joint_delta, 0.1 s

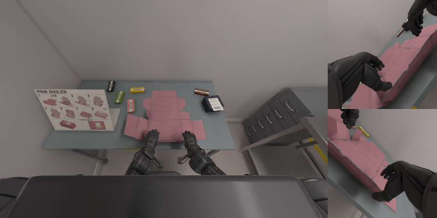R joints -23 30 -36 124 -32 -51 53, 330 -128 88, 25 0 -97, 96 11 25, 50, tips 13 8 104, 17 71 105, 3 71 105, -10 71 102, -23 72 92. L joints -29 12 -34 123 -39 -41 32, 331 47 117, 38 -1 -93, -89 27 -37, 44, tips 13 -11 104, 17 -68 105, 4 -67 105, -10 -68 103, -23 -70 92. Torso joints 927. Base. Head 0 56. Camera 121 -1 736, 56 0 -83, 0 -100 0

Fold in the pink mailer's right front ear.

R481539545523549485524501t500500500i500500500m500500500r500499500l500500500 L527492448458457486528501t500501500i500500499m500499500r500500500l500500499 B500500500
